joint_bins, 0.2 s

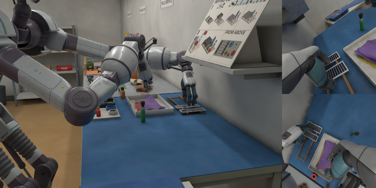R joints 84 7 -55 101 59 -92 149, 648 285 196, -11 89 -44, 29 -39 -87, 28, tips 21 34 153, 30 82 154, 6 82 155. L joints 92 43 -59 60 101 -71 -65, 876 345 50, 1 -2 -100, -35 94 -2, 64, tips 22 -16 154, 30 -100 154, 6 -101 155. Torso joints 418. Base. Camera 847 -1097 455, -16 96 -25, 99 16 -2

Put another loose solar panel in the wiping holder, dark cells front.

128 128 129 127 128 129 129 60 128 128 128 128 128 128 128 128 128 128 128 128 127 128 128 128 139 128 128 128 128 128 128 128 128 128 128 128 128 128
